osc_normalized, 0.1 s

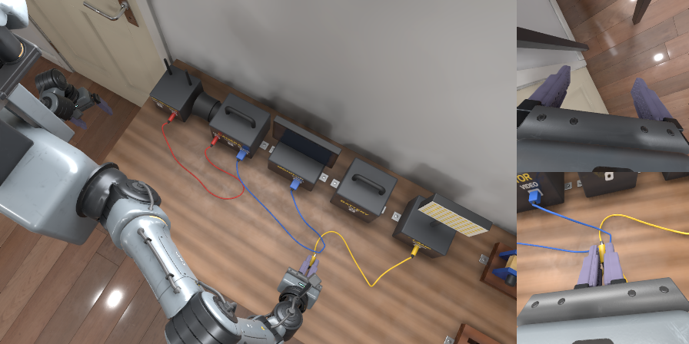R 163 -645 953, 78 0 -63, 0 -100 0, 11. L 252 206 777, 4 -33 -94, -79 57 -23, 94. Base. Camera 20 -575 2110, 24 15 -96, 50 -87 -1

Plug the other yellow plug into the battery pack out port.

[0.120, -0.034, 0.016, 0.000, 0.000, 0.000, 1.00, 0.000, 0.000, 0.000, 0.000, 0.000, 0.000, -1.00, 0.000, 0.000, 0.000]
